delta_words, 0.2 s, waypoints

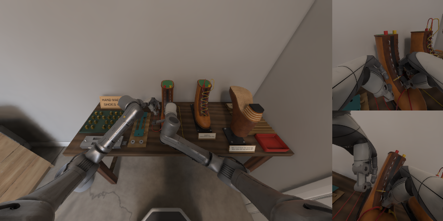R 8 507 559, -8 78 62, 16 -60 78, 0, tips 18 42 124, 19 58 125, 7 47 73, -11 45 65. L -48 501 553, 56 83 4, -19 17 -97, 5, tips 17 -35 122, 19 -66 123, 7 -47 80, -11 -44 71. Base. Head 0 42. Camera 618, 0 67 74, 100 0 0

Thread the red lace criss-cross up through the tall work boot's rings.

R left 5 down 1 ccw 1 tipleft 1t501508497i501494497m500500500r500500500 L right 2 down 3 away 1 tipaway 2 open 1t500501499i500500500m500500500r500500500 B500500500
